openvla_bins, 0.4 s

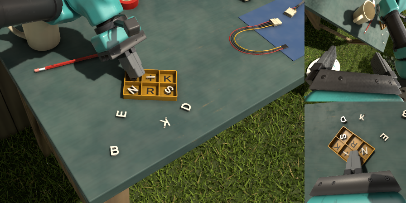R -36 -64 794, 45 85 28, -71 53 -47, 0. L -464 -206 686, 62 39 68, 67 19 -72, 94. Camera 606, 3 -63 -78

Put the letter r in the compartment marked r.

130 132 125 128 128 128 0 128 128 128 128 128 128 255
